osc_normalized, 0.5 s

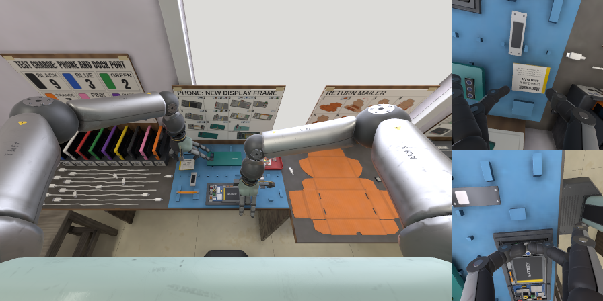R 410 -84 11, 0 0 -100, -100 1 0, 2, tips 0 -12 128, 23 84 143, 0 8 131, -23 78 145. L 573 185 50, -1 -1 -100, -10 99 -1, 61, tips 0 40 145, 23 -103 129, 0 -38 147, -23 -103 129. Base. Head 0 54. Camera 129 1 722, 59 0 -81, 0 -100 0

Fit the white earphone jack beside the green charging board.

[-0.001, 0.006, 0.006, 0.000, 0.000, 0.000, 0.93, 0.000, -0.026, 0.001, 0.000, -0.024, 0.022, 0.000, 0.056, 0.037, 0.000, 0.000, 0.000, 0.000, 0.000, 0.000, 0.000, 0.000, 0.000, 0.04, 0.000, 0.000, 0.000, 0.000, 0.000, 0.000, 0.000, 0.000, 0.000, 0.000, 0.000, 0.000, 0.000, 0.000, 0.000, 0.000, 0.000]
